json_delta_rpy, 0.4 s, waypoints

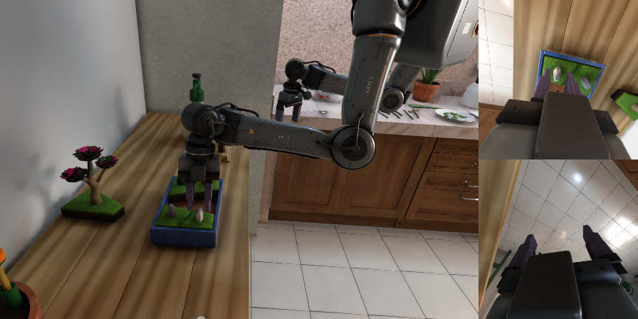R 390 51 966, 0 0 -100, 0 -100 0, 94. L 180 633 949, -15 14 -98, 65 76 0, 31. Base. Camera -296 966 1397, 63 -61 -48, -67 -74 6

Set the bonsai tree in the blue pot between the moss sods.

{"right": {"position": {"x": 0.1, "y": 0.2, "z": 0.3}}, "left": {"position": {"x": -0.9, "y": -0.4, "z": 34.4}, "rotation": {"roll": -0.3, "pitch": 0.3, "yaw": -0.1}}, "base": {"forward": 0.1, "left": 0.0, "turn_left": 0.0}}
